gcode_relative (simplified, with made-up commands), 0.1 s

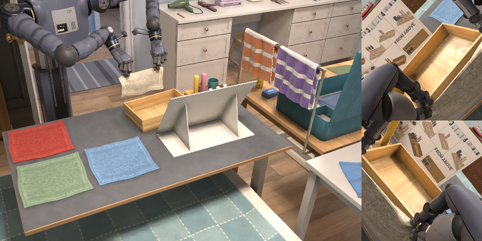R 375 154 178, 6 -1 -100, 99 11 6, 0, tips 17 31 124, 24 48 125, 6 46 125, -10 43 55, -22 42 51. L 409 321 178, 6 -1 -100, -87 49 -6, 0, tips 14 -36 125, 24 -49 125, 7 -51 127, -10 -43 56, -22 -42 51. Base. Camera 1759 -908 1004, -58 61 -53, 71 70 3

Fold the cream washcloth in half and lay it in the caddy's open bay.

T1 G91 G1 X0.0 Y0.0 Z0.0 A0.0 B0.0 C0.0 S0.0
T2 G91 G1 X0.0 Y0.0 Z0.0 A0.0 B0.0 C0.0 S0.2
